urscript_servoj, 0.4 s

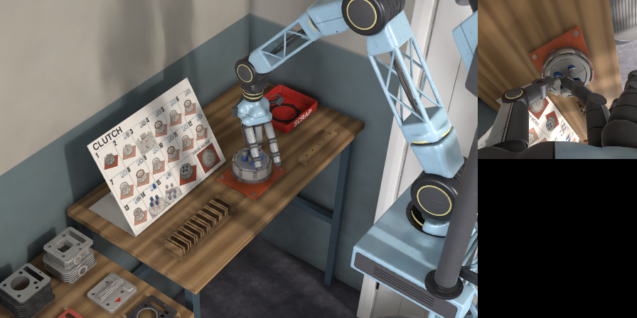R joints -3 27 -2 111 2 42 -152, 669 15 112, 1 0 -100, -88 48 0, 11, tips 0 -18 176, 30 125 157, 0 17 178, -30 124 158. Torso joints 486. Base. Camera -359 1367 1486, 48 -60 -65, -78 -63 1
servoj([-0.0507, 0.4728, -0.0359, 1.9317, 0.0316, 0.7319, -2.6482])
rq_move(236)
set_thumb([0.000, -0.018, 0.176])
set_index([0.030, 0.125, 0.157])
set_middle([0.000, 0.017, 0.178])
set_ring([-0.030, 0.124, 0.158])
set_torso([0.486])
set_base([0.000, 0.000, 0.0000])

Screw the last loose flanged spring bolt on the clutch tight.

servoj([-0.0712, 0.4726, -0.0609, 1.9314, 0.0478, 0.7326, -2.5568])
rq_move(255)
set_thumb([0.000, -0.012, 0.174])
set_index([0.030, 0.118, 0.162])
set_middle([0.000, 0.007, 0.175])
set_ring([-0.030, 0.120, 0.161])
set_base([0.000, 0.000, -0.0001])
